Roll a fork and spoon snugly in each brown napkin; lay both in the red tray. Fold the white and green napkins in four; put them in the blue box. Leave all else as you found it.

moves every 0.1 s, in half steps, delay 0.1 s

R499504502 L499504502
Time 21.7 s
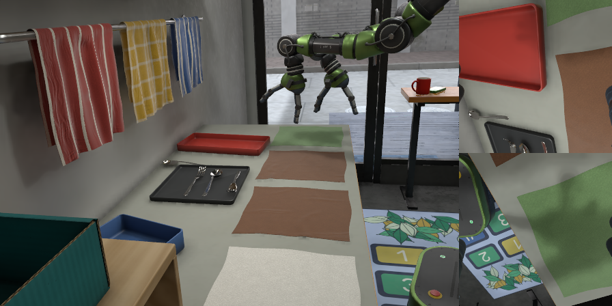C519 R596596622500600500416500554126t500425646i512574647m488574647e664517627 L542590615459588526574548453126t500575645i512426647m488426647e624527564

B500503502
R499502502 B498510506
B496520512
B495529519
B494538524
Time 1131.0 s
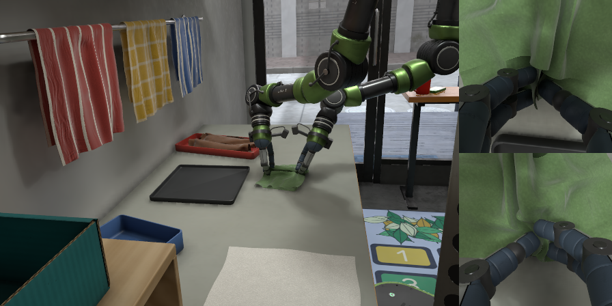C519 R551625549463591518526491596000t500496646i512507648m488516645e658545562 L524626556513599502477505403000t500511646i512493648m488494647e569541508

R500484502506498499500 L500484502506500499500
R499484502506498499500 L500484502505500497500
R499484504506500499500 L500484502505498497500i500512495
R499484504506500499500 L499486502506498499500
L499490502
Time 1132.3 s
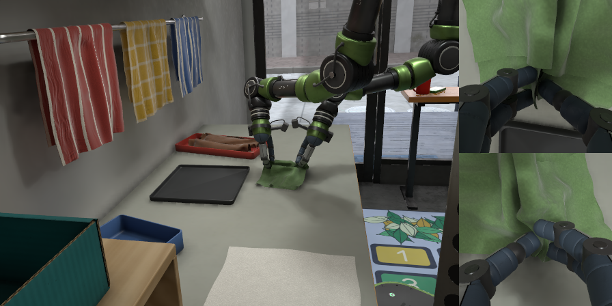C519 R551619550464590524525484596000t500496646i512507648m488516645e659545561 L524620556514599509478512403000t500511646i512493648m488494647e571542504

hold
hold
hold
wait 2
R501490504506498499500 L500490502506498499500
R501476504512496497500 L498476500512496497500
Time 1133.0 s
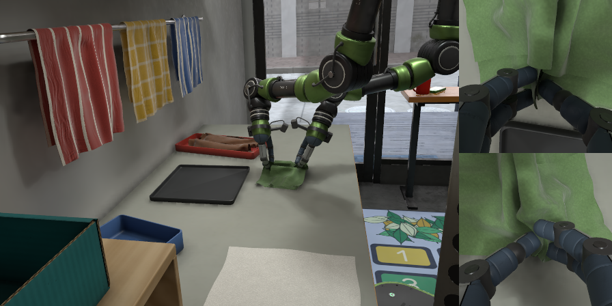C519 R551620550464590524525485596000t500496646i512507648m488516645e659545561 L524620556514599509478512403000t500511646i512493648m488494647e571542504

R499464504516494496500 L498466499516494496500
R499462504516494496500 L498462499516494496500
R499460506518494496500 L498460499516494496500
R499460506518494496500 L498460500518494496500
R498460509520492497500 L498460499520492497500
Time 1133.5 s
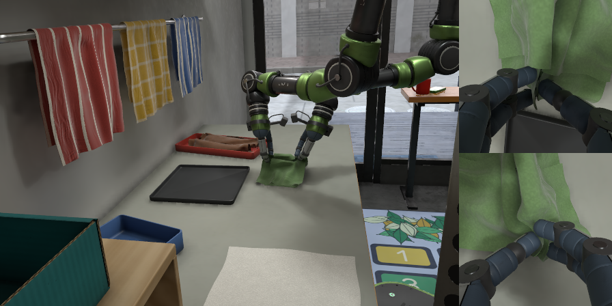C519 R551614550465588531522476595000t500496646i512507648m488516645e659545561 L524614556516597518482521404000t500511646i512493648m488494647e573543499

R498462511520488497500 L497462497520488497500
R498462511520486499500 L497462497520486497500
R498460511520486499500 L497462497520486497500
R499460513520486497500 L498460499520486499500
R499460513522486497500 L499460496520486499500
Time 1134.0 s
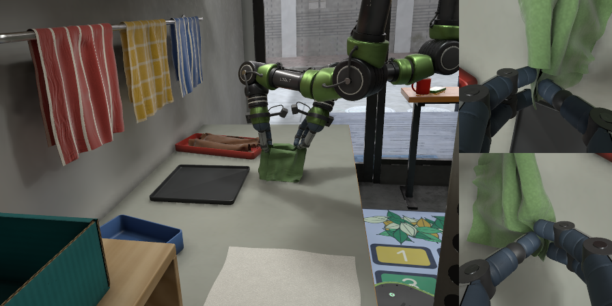C519 R550604552463583541513461591000t500496645i512507648m488516645e659545561 L523605555515593534490536407000t500511646i512493648m488494647e577544493

R499460513522486497500 L497460497520484499500
R499462513520484499500 L497464497520484497500
R495468515516482500500 L497470497518482498500
R494476520515478501500 L497476497514478499500
R491482523510476500500 L495482497511474502500
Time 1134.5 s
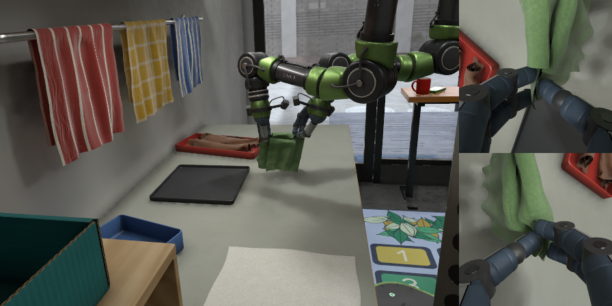C519 R550596554459577548502448585000t500496645i512507648m488516645e658545561 L522596554512587549501549413000t500511646i512493648m488494647e581545488

R491484525510474500500 L495484497509472502500
R491486523509472502500 L495484497509472502500
R491484525509472502500 L495484497509474502500
R491484523509472502500 L495484497509474502500
R489484525509474502500 L497486497508474500500
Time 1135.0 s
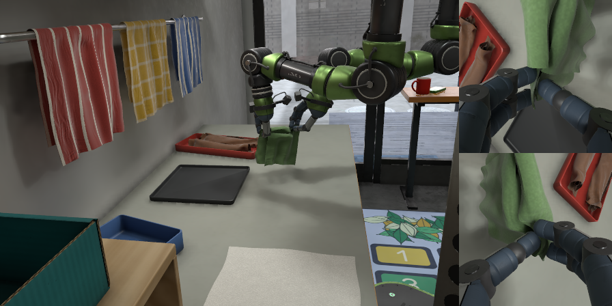C519 R548592558450574546489442581000t500496645i512507647m488516645e660545561 L521592553502583555515555418000t500511646i512493648m488494647e585545485

R490488529507472503500 L499488502508472500500
R492492535506470501500 L502492508506470501500
R493496541504470501500 L505496513505470503500
R494498543504470501500 L508496515505470503500
R493498541505470503500 L508496515505468503500
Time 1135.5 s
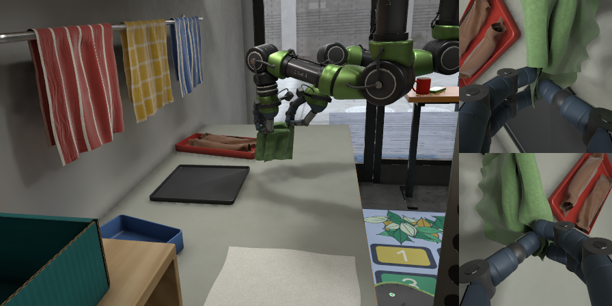C519 R546588564440571537472438573000t500496645i512507647m488515644e661545562 L521589553488580559532559426000t500511646i512493648m488494647e589545482

R491498541505470503500 L507496513504468501500
R491496541505470503500 L507498513504468501500
R493496539502470501500 L507498513504472501500
R495498530502478501500 L505498511502480501500
hold
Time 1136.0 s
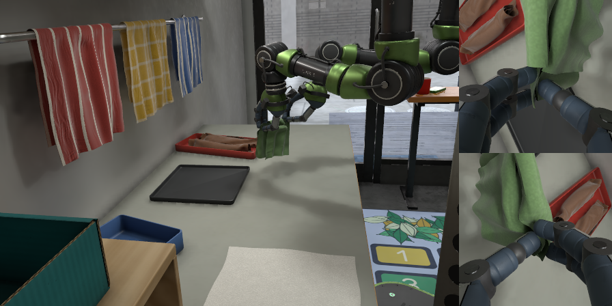C519 R544587571432568525458435563000t500496645i512507647m488515644e661545562 L522588555474578557546562437000t500511646i512493648m488494647e592545479

hold
hold
hold
hold
hold
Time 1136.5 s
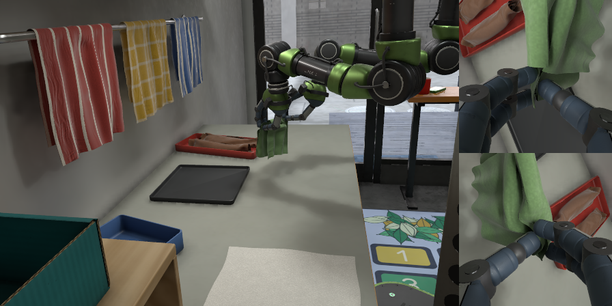C519 R544587573430568522455434561000t500496645i512507647m488515644e660545562 L522587556471577556549563440000t500511646i512493648m488494647e592545478

hold
hold
B500501501
B500507504
B500517509
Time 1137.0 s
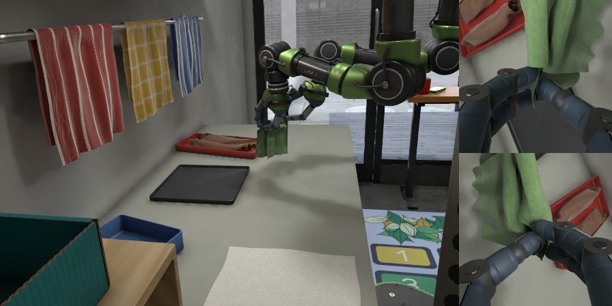C519 R544587573430568522455434561000t500496645i512507647m488515644e660545562 L522587556471577556549563440000t500511646i512493648m488494647e592545478

B500528515
B500537521
B500546525
B500551528
L501500498 B500556531
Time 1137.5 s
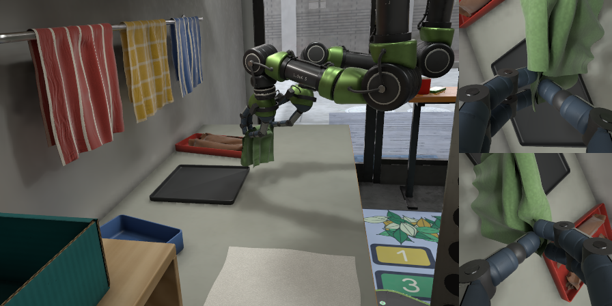C519 R528587556429568517451435558000t500496645i512507647m488515644e644545552 L508588537467577554553563443000t500511646i512493648m488494647e583545463

B499558533
B499560534
B499558533
B499555530
B499549527
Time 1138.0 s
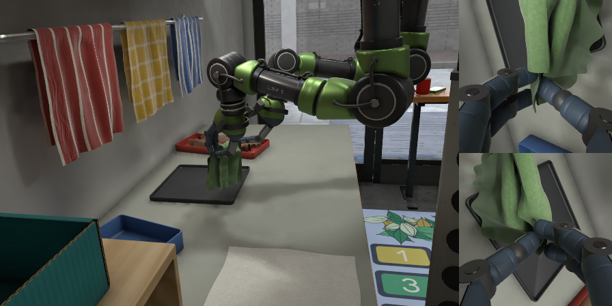C519 R501587517427568508444434551000t500496645i512507647m488515644e618545529 L483588496461577550559563450000t500511646i512493648m488494647e568545433

B500542524
Rt500520488i500479490 B500533519
B500523513
R505498503500500500500 B500512507
hold
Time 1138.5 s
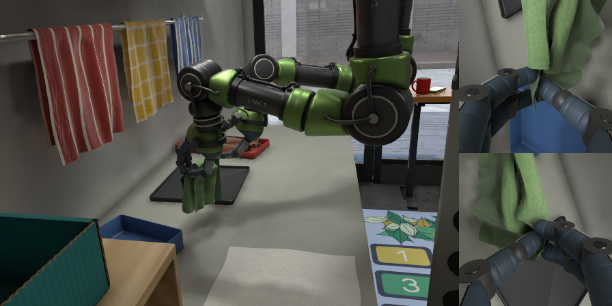C519 R486588491427568502440435546000t500497645i512507648m488512643e602545512 L470588469457577547563563455000t500511646i512493648m488494647e560545412

B500501500
B500501501
B500503502
B500504502
B501505502
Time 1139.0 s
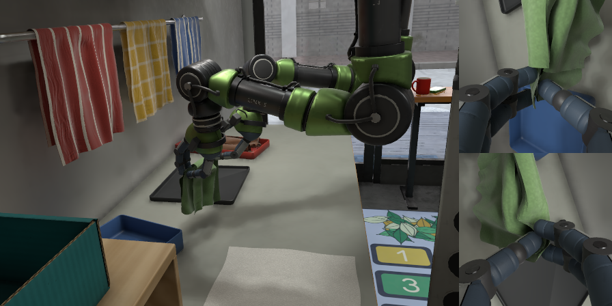C519 R486587490427568502440435546000t500497645i512507648m488512643e600545511 L470588467456577546564563455000t500511646i512493648m488494647e559545411

B501505503
B500506503
B500507504
B500507504
B500508504
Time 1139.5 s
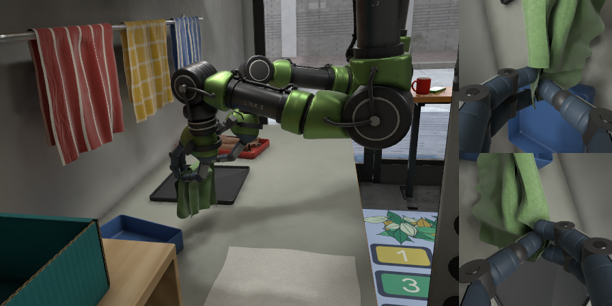C519 R483587486427568501439435545000t500497645i512507648m488512643e598545508 L468588463456577546564563456000t500511646i512493648m488494647e558545408

B500509505
B500509505
B500510505
B500510506
B500510506
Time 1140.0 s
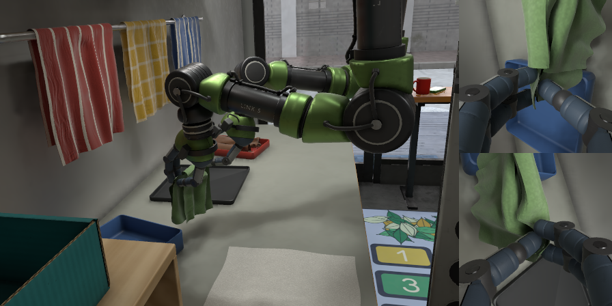C519 R480588480427568500439435544000t500497645i512507648m488512643e594545504 L465588457455577545565563457000t500511646i512493648m488494647e557545403

B500510506
B500511506
B500511506
B500511506
B500510506
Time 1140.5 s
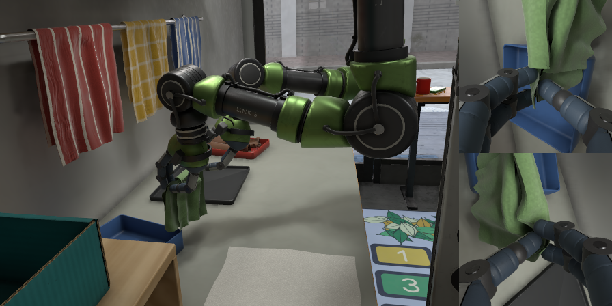C519 R477587471427568498438435543000t500497645i512507648m488512643e590545499 L462588448454577544566563459000t500511646i512493648m488494647e555545397

B500510506
B501510505
B501510505
B500509505
B500509505
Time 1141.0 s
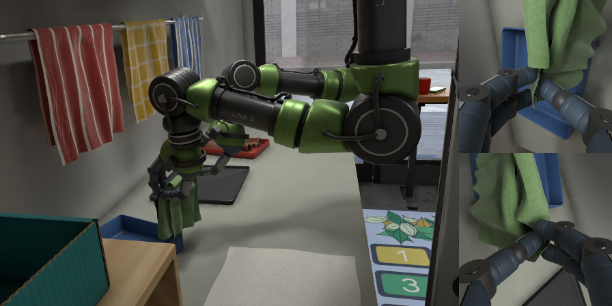C519 R473587464427568496437435541000t500497645i512507648m488512643e586545494 L459588440453577543567563460000t500511646i512493648m488494647e553545391

B500508505
B500507504
B500507504
B500506503
B500505503
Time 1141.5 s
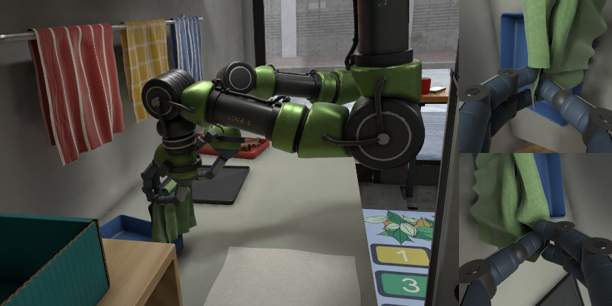C519 R471587458427568495436435540000t500497645i512507647m488512643e584545490 L458588434452577542568563461000t500511646i512493648m488494647e552545387

B500504502
B500504502
hold
B500502501
hold
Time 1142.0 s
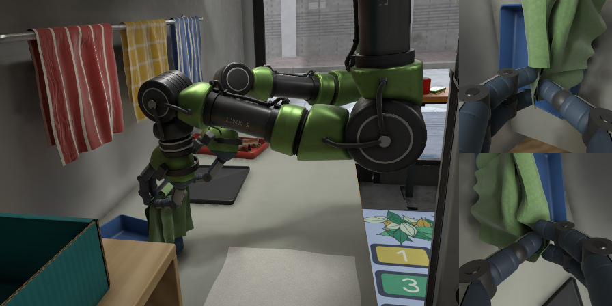C519 R470587455427568495436435540000t500497645i512507647m488512643e582545488 L457588431452577542568563462000t500511646i512493648m488494647e552545385

hold
hold
hold
hold
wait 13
R474498502500500498500 L474498502500500498500
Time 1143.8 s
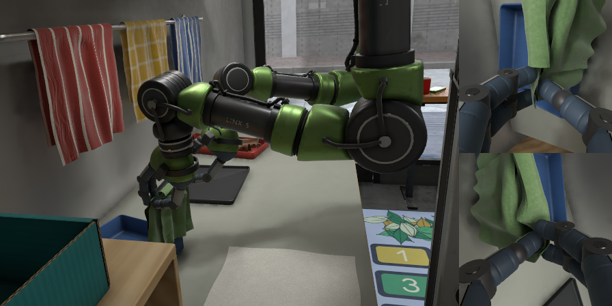C519 R470587455427568495436435540000t500497645i512507647m488512643e582545488 L457588431452577541568563462000t500511646i512493648m488494647e552545384

R444500507497500497500 L444498507497498497500
R420500509497498497500 L420498509497498497500
R412500511497498495500 L412500511497498495500
R412498511 L412500509497498495500
R414498510497500495500 L414498508497498495500
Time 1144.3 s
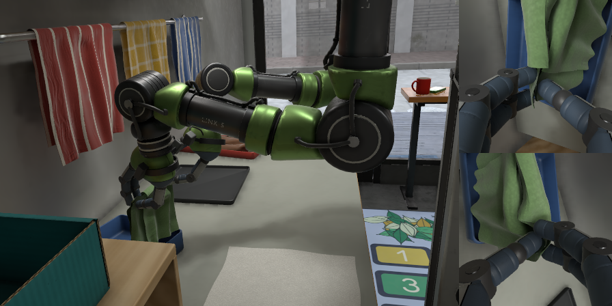C519 R459588456429570493434437540000t500497645i512507647m488512643e571544485 L446588432453579540570561462000t500511646i512493648m488494647e540545388

R416498510497500495500 L415496508497498495500
R414496510497498495500 L416496510497498495500
R414496510 L416498510497498495500
R414498512497498495500 L416498510497498495500
R429506515496500493500 L429504513494498493500
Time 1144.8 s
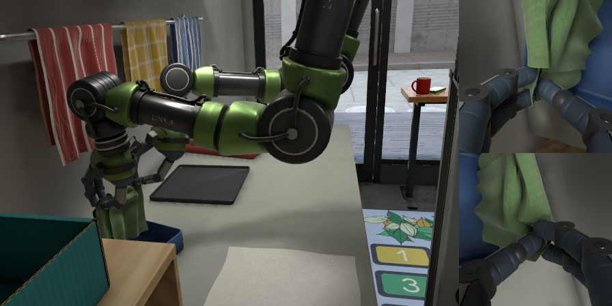C519 R440588458431572491431440541000t500497645i512507647m488512643e552538483 L427588434456582538573557461000t500511646i512493648m488494647e521543394

R444510517496500491500 L444510517494500491500
R458516520495500489500 L458516520493500489500
R462516521493500489500 L464516521493500489500
R464518523493500487500 L464516521493500489500
R466518522493500487500 L466516520493500489500
